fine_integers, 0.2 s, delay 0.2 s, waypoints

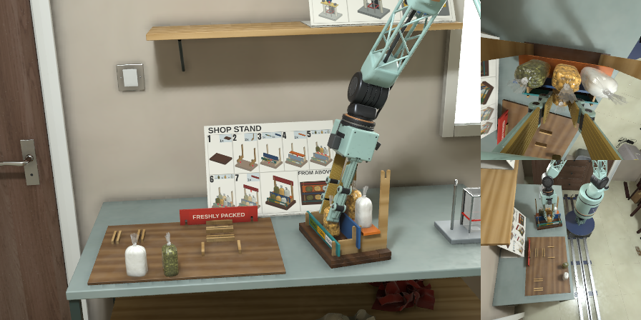R 194 -639 109, 29 -5 -96, 21 98 1, 41. Base. Camera 1064 609 743, -41 -86 -31, -90 44 -3
19400,-63878,10931,2983,28279,-353,4125,0,0,0

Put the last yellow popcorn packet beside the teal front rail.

19400,-63878,9331,2985,28240,-478,5240,21,-6,0
